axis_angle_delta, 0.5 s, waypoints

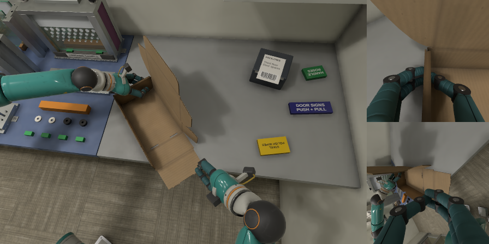R 654 -235 904, 18 72 -67, -24 -63 -74, 0, tips 0 -2 144, 12 2 146, -12 3 145. L 796 132 815, 62 -26 -74, -39 -92 0, 3, tips 0 8 143, 12 -13 145, -12 -13 145. Base. Camera 544 -319 1505, 29 32 -90, 60 -79 -8

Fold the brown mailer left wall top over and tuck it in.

right position: 0.0 0.0 0.0; thumb: 0.0 -0.2 0.0; index: 0.0 0.0 0.0; middle: 0.0 0.2 0.0
left position: 2.7 0.9 -0.2; rotation: 0.03 -0.21 -0.98 14.1; gripper: 0.0; thumb: 0.0 -1.8 -1.1; index: 0.0 1.8 -0.9; middle: 0.0 1.4 -0.6
base: 0.0 0.0 0.0
